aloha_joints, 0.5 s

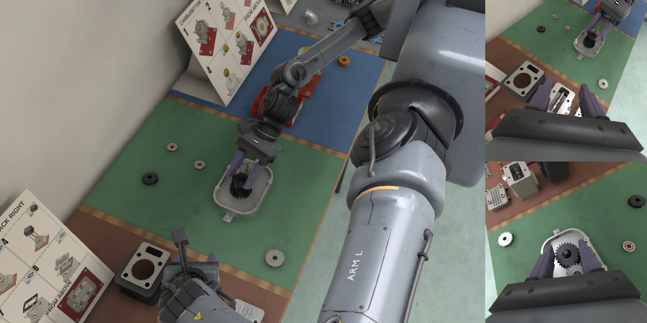R joints 31 34 -73 108 -33 -29 -133, 363 45 80, 20 65 -74, 95 -30 0, 47. L joints 41 99 -83 122 -19 18 -135, 326 338 182, 30 -64 -70, -90 -43 0, 52. Torso joints 539. Base. Camera 69 712 1068, 25 -57 -78, -91 -42 1
[0.724, 1.721, -1.456, 2.133, -0.331, 0.320, -2.359, 0.56, 0.548, 0.598, -1.269, 1.880, -0.583, -0.509, -2.327, 0.50, 0.539, 0.000, 0.000, 0.000]

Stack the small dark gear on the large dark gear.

[0.724, 1.721, -1.456, 2.133, -0.331, 0.320, -2.359, 0.56, 0.539, 0.592, -1.279, 1.856, -0.562, -0.502, -2.351, 0.39, 0.539, 0.000, 0.000, 0.000]
